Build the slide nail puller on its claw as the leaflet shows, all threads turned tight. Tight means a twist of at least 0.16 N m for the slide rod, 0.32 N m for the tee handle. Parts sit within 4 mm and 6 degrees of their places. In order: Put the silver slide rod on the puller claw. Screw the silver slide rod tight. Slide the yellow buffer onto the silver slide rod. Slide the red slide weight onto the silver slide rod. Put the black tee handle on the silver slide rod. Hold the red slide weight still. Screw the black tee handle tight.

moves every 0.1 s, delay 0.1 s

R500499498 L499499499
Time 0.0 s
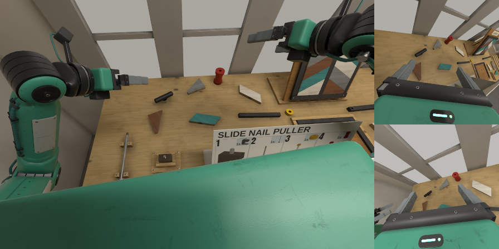C561 R554567351454554570588541526110e656573274 L458587334547564561588464470110e384625272

B497496500
B491487500
B483476500
B475466500
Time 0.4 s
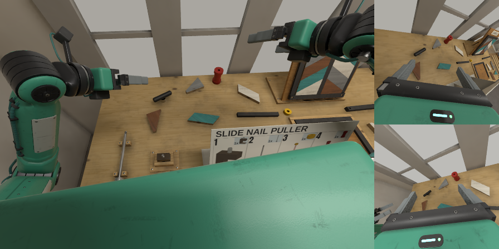C561 R555567351455555570588540525110e656573274 L459587334547564561588464470110e385625272

B469458500
B467454500
B467454500
R499500501 B470458500
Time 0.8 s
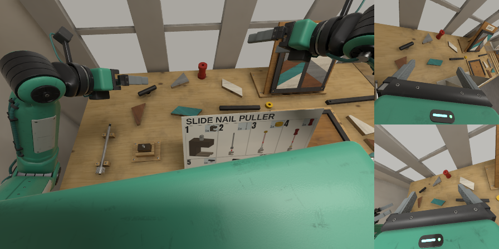C561 R554567351454554570588541526110e653573276 L458586334547564561588464470110e381625274

B475465501
B482475500
B490487500
B496496504
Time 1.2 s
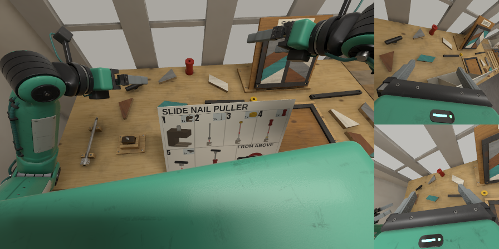C561 R554567352454554570588541526110e654573276 L457587335547564561588465470110e382625273

B495500514
B490501528
B484500541
B479499552
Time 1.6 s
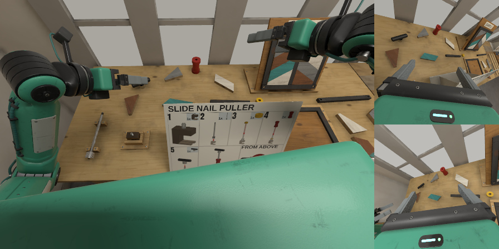C561 R554567351454554570588541526110e657573271 L458587334547564561588464470110e385625273

B475499562
B473499568
B472499572
B472498573
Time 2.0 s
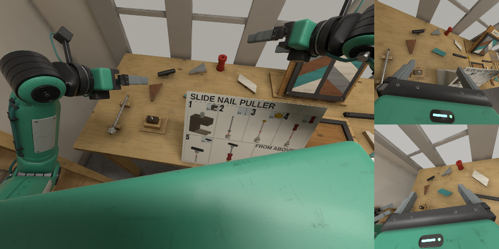C561 R554567351454554570588541526110e657573271 L458587334547564561588464470110e386625277

B473498570
B475499564
B478499558
B482499547
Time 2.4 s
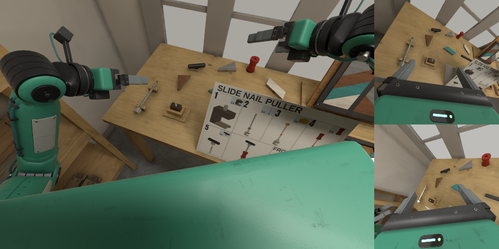C561 R554567351454554570588541526110e657573272 L458587334547564561588464470110e385625276

B487500534
B492500521
hold
hold
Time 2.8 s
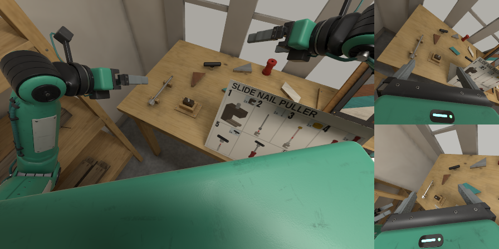C561 R554567352454554570588541526110e656573274 L458587335547564561588464470110e385625273

R498498501498498498460e497500510 L505499505499500503460 B500500500
R494497502496497495460e494498521 L511499511498500507460
R492496504495496493460e487506532 L516501519496500511460e504473537
R491497505494495493460 L520505526495501514460e497459541
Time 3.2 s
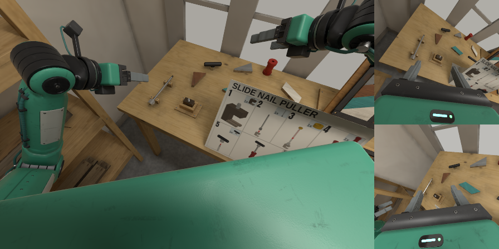C561 R553567353455559567589537527070e655572279 L462587338542569559591470470069e386623278

R488499506492493491466 L520511531494501516468e499456541
R486499507490492489500 L519515532494500516500e503456538
R484500508490492488500 L516519532494500516500e512463534
R484502508490492488500 L514522532494501517500e513466530
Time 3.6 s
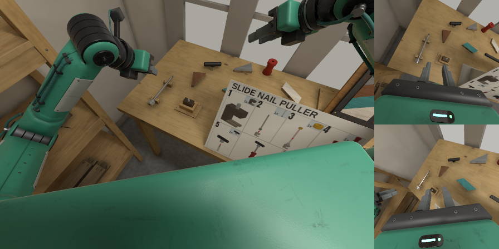C561 R548566356458574554591528532030e644578297 L470593352524582552595490472030e387604295

R484504507490491488500 L512526530494501517500e517472526
R484505507489491488500e471490535 L510528529494501517500e520474524
R484507507489492487500e477480529 L508530528494501517500e521475522
R485508507490492487500e481475524 L506532527494500517500e525481519
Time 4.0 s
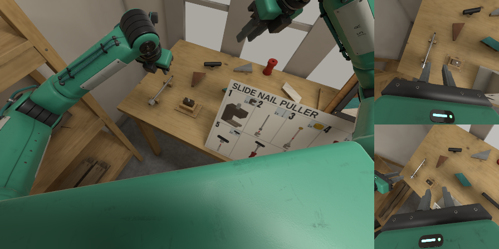C561 R541569360468588535590517540030e631577315 L476605366502590543595512470030e394591307

R485509506490491488500e480477522 L504534525494500517500e529491516
R486509506490491488500e478480521 L503536522494501517500e529490515
R487509505490492488500e477481520 L500539519494501516500e528487514
R487508503490493489500e478482518 L497539517495501516500e529492511
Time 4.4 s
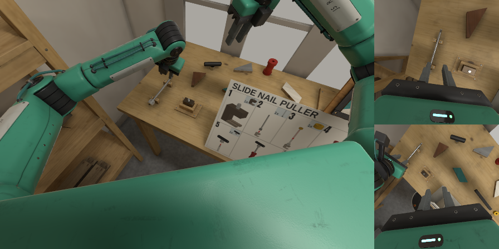C561 R535573363483597517586507550030e622566325 L477620377478591534588534467030e406584315

R487507501492493491500e482482514 L494539511495501516500
R489505500494494492500e485482511 L493537506495501515500
R491503499494496493500e485486510 L493531500495500512500
R491502499495496494500e485489509 L493522497497500509500e514500502
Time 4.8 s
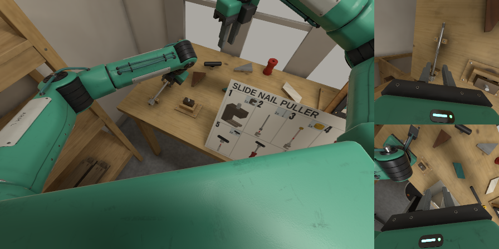C561 R530576364496600504581501558030e614558331 L475637382457586527578550463030e418583318

L495512497499501505500e507497502
R497499498499499499500
L500499498500500500500
hold
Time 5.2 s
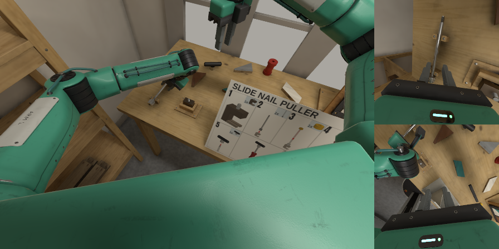C561 R529577364500600500580500560030e610555333 L473642381452584525574555461030e421584319

hold
hold
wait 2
R499499498 L498499498
R498499498 L498498497
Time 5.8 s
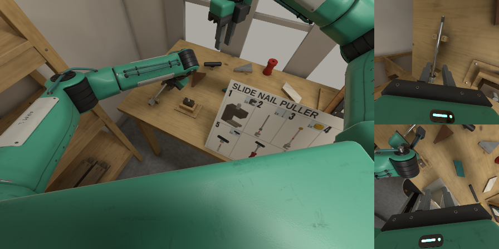C561 R529577364500600500580500560030e610555333 L473642381452584525574555461030e421584319

R498498498
hold
hold
L491505497
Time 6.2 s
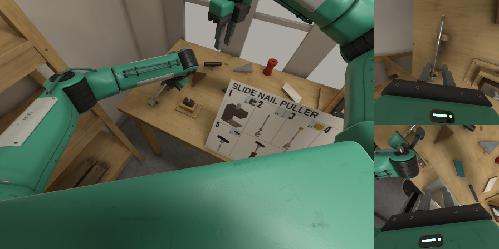C561 R528577364500600500580500560030e610555333 L473642381452584525574555461030e421584319

L483513495
L480521499
L481526504500501500500
L484525506
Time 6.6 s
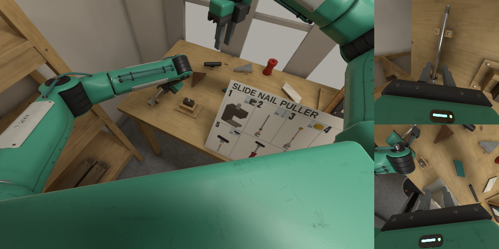C561 R528577364500600500580500560030e610555334 L467649381452584525574555461030e417586317

L488519505
L494510502
L497503500
R499499498
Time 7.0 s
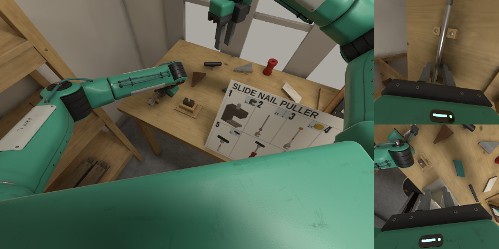C561 R528577364500600500580500560030e610555333 L463656382452584525574555461030e415589315

hold
L500498499500500499470
hold
L499499499500500500500
hold
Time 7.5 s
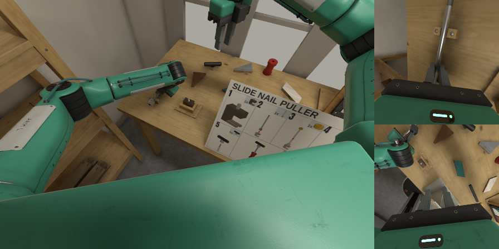C561 R528577364500600500580500560030e610555333 L462656383452584525574554461011e415589315

L499497499
L499488498
L501477498502500499500
L508470497510501493500
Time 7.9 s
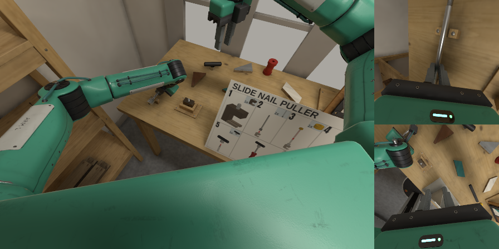C561 R528577364500600500580500560030e610555333 L462653382452584526574554461011e414589315

L515467495519503486500
L520467492525504482500
L524468490526504481500
L527470489526504481500
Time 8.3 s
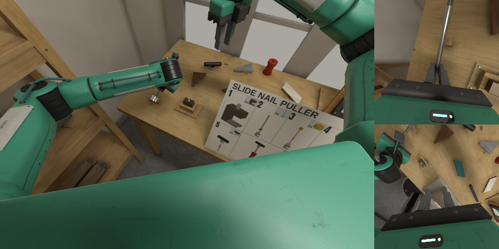C561 R528577364500600500580500560030e610555333 L470640380472580553584547473011e403586313

L529471489526504481500
L530473487526504482500
L530474485527503482500
L531476484527503481500
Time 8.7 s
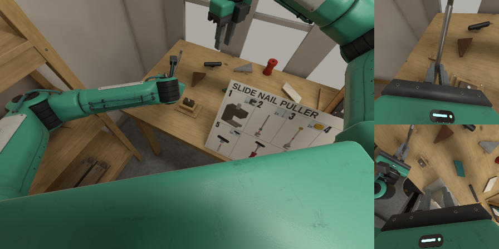C561 R528577364500600500580500560030e610555333 L483627376496557582594531484011e396591307

L531477483526504481500
L531480483526504482500
L528485483524504483500
L521493485520503487500
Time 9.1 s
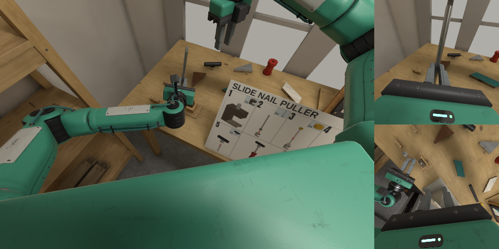C561 R528577364500600500580500560030e610555334 L497619369512520597599509486011e398603303

L513499490515502491500
L506501494508501495500
hold
hold
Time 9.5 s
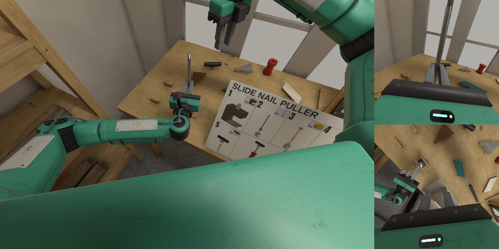C561 R528577364500600500580500560030e610555334 L502619365516500599599500484011e402611299

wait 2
L500499500
L500499501
L499499501
L499501500
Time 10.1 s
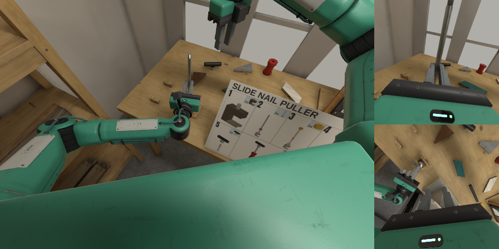C561 R528577364500600500580500560030e610555334 L502619366516501599599500484011e402611299

L499503499
L500503498
L500503498
L499502498
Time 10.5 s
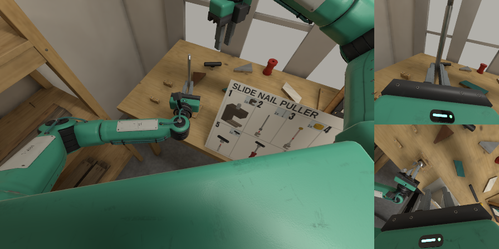C561 R528577364500600500580500560030e610555334 L502620366515501599599500485011e402612299

L499502499
L499502499
L500502498
L499502498
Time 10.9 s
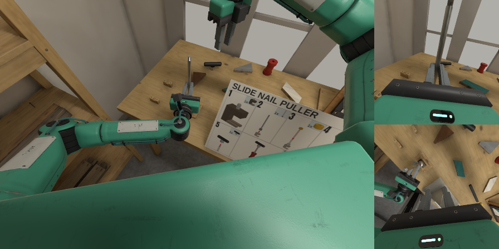C561 R528577364500600500580500560030e610555334 L502622366516501599599500484011e402612298

L499503499
L499499499500500500500
hold
hold
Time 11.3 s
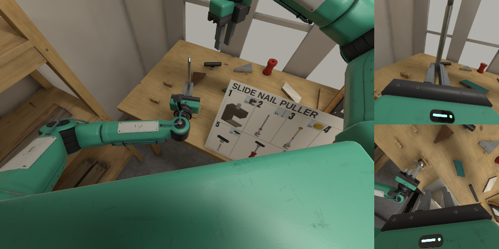C561 R528577364500600500580500560030e610555334 L502622366516500599599500484011e403613298

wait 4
L499500499
hold
L499501499
hold
hold
L500502500
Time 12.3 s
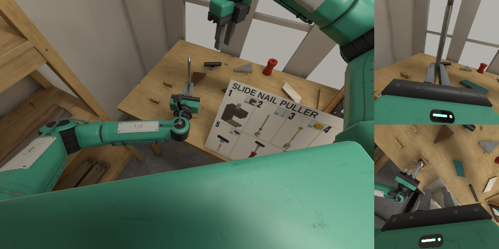C561 R528577364500600500580500560030e610555334 L502622366516500599599500484011e402613298

hold
L499501499
L499501498
hold
L498501499
hold
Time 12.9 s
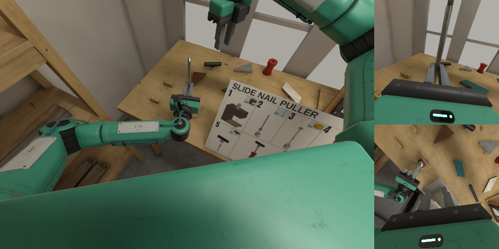C561 R528577364500600500580500560030e610555334 L502622366516499599599500484011e402613298

L498501500499500500500
L498501500
L498501500
L499501500
L500501500
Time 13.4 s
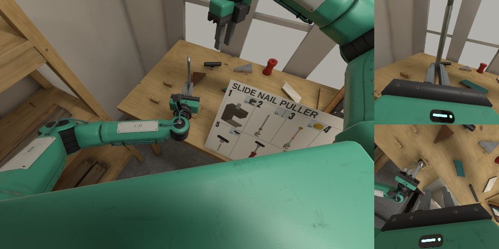C561 R528577364500600500580500560030e610555334 L502622366516500599599499484011e402613298

L501501500
hold
L501501498
hold
